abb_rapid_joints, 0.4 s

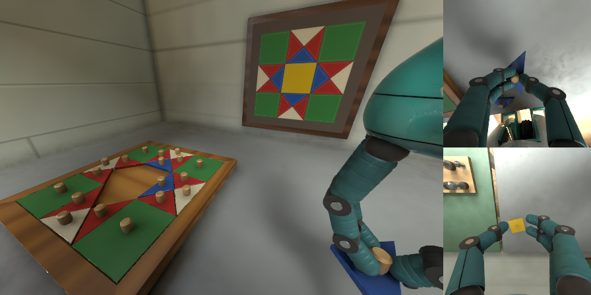R joints 90 114 -51 103 113 -105 -75, 375 -478 303, -1 -1 -100, -5 100 -1, 29, tips 0 -23 146, 12 23 147, -12 22 147. L joints 115 30 -86 120 -90 77 7, 305 -45 84, 0 0 -100, -30 -96 0, 4, tips 0 11 145, 12 -10 147, -12 -11 147. Torso joints 422. Base. Camera 184 41 208, 82 40 -41, 44 -90 0
T_ROB_R: MoveAbsJ [90.4,114.3,-50.8,102.7,112.7,-104.6,-74.7], vmax, fine, tool0;
T_ROB_R: g_MoveTo 28.7;
T_ROB_R: Set_thumb [0.0,-23.4,145.6];
T_ROB_R: Set_index [11.5,22.6,146.7];
T_ROB_R: Set_middle [-11.5,22.4,146.7];
T_ROB_L: MoveAbsJ [115.4,29.9,-85.7,119.7,-89.9,77.5,6.9], vmax, fine, tool0;
T_ROB_L: g_MoveTo 4.1;
T_ROB_L: Set_thumb [0.0,10.7,145.1];
T_ROB_L: Set_index [11.5,-10.3,146.8];
T_ROB_L: Set_middle [-11.5,-10.7,146.6];
Set_torso [422.3];
Set_base [0.0,0.0,0.0];

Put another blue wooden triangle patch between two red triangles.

T_ROB_R: MoveAbsJ [90.5,114.3,-50.7,102.6,112.7,-104.7,-74.7], vmax, fine, tool0;
T_ROB_R: g_MoveTo 29.1;
T_ROB_R: Set_thumb [0.0,-23.5,145.6];
T_ROB_R: Set_middle [-11.5,22.5,146.7];
T_ROB_L: MoveAbsJ [112.7,43.2,-86.9,116.9,-88.7,76.6,20.6], vmax, fine, tool0;
T_ROB_L: g_MoveTo 0.0;
T_ROB_L: Set_thumb [0.0,7.5,143.4];
T_ROB_L: Set_index [11.5,-8.6,146.1];
T_ROB_L: Set_middle [-11.5,-8.0,146.2];
Set_base [-0.1,-0.2,0.0];
